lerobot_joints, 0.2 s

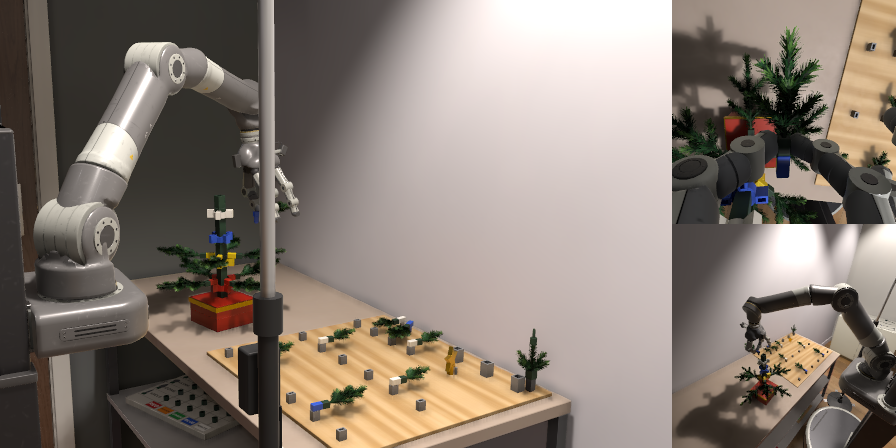R joints -40 37 -1 71 -30 82 96, 596 397 1054, 12 -6 -99, 20 -98 8, 5, tips 0 -16 175, 30 94 176, 0 13 178, -30 95 176. Torso joints 738. Base. Camera -204 -1408 1436, 48 85 -21, 87 -49 1
{"j1.pos": -40.2, "j2.pos": 36.9, "j3.pos": -1.3, "j4.pos": 70.7, "j5.pos": -30.2, "j6.pos": 82.0, "j7.pos": 96.2, "grip.pos": 4, "thumb_x.pos": 0.0, "thumb_y.pos": -15.8, "thumb_z.pos": 175.1, "index_x.pos": 30.3, "index_y.pos": 94.3, "index_z.pos": 175.9, "middle_x.pos": 0.0, "middle_y.pos": 12.8, "middle_z.pos": 177.6, "ring_x.pos": -30.3, "ring_y.pos": 94.7, "ring_z.pos": 176.4, "t1.pos": 737.7, "forward.pos": 0.0, "left.pos": 0.0, "turn_left.pos": 0.0}

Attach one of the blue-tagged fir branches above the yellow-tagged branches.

{"j1.pos": -43.5, "j2.pos": 35.3, "j3.pos": -0.9, "j4.pos": 72.7, "j5.pos": -30.6, "j6.pos": 81.9, "j7.pos": 98.9, "grip.pos": 0, "thumb_x.pos": 0.0, "thumb_y.pos": 3.6, "thumb_z.pos": 166.6, "index_x.pos": 30.3, "index_y.pos": 94.4, "index_z.pos": 175.8, "middle_x.pos": 0.0, "middle_y.pos": -17.5, "middle_z.pos": 161.0, "ring_x.pos": -30.3, "ring_y.pos": 95.1, "ring_z.pos": 175.9, "t1.pos": 737.7, "forward.pos": -0.1, "left.pos": 0.0, "turn_left.pos": 0.0}
